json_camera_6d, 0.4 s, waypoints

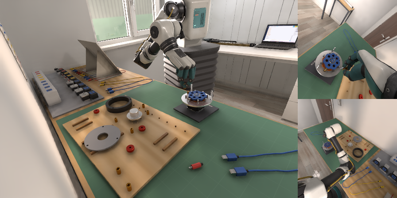R 142 -61 604, 8 88 47, 66 31 -69, 3, tips 15 37 124, 24 56 125, 6 54 125, -10 43 56, -22 42 51. Base. Camera 387, -9 -87 -48
{"arm": {"position": [0.142, -0.061, 0.604], "rotation": [0.747, -0.368, 0.554, 0.660, 0.306, -0.686], "gripper": 0.003, "thumb": [0.015, 0.037, 0.124], "index": [0.024, 0.056, 0.125], "middle": [0.006, 0.054, 0.125], "ring": [-0.010, 0.043, 0.056], "little": [-0.022, 0.042, 0.051]}, "base": [0.000, 0.000, 0.000]}

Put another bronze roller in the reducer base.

{"arm": {"position": [0.155, -0.046, 0.636], "rotation": [0.716, -0.391, 0.578, 0.692, 0.287, -0.662], "gripper": 0.000, "thumb": [0.016, 0.044, 0.122], "index": [0.023, 0.052, 0.124], "middle": [0.006, 0.051, 0.123], "ring": [-0.010, 0.042, 0.056], "little": [-0.021, 0.042, 0.051]}, "base": [0.000, 0.000, 0.000]}
